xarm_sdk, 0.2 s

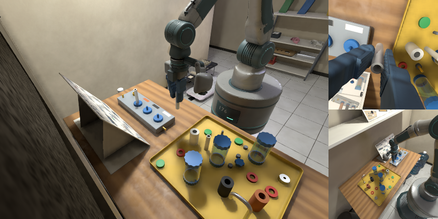R 480 -61 182, 0 1 -100, -1 100 1, 16. Base. Camera 857 328 569, -47 -61 -64, -77 63 -4
arm.set_servo_cartesian([480.1, -61.1, 181.5, 179.5, 0.0, -179.5])
arm.set_gripper_position(148)
base.move(0.0, 0.0, 0.0)

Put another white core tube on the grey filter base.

arm.set_servo_cartesian([500.2, -116.3, 185.0, 180.2, 0.1, -179.6])
arm.set_gripper_position(0)
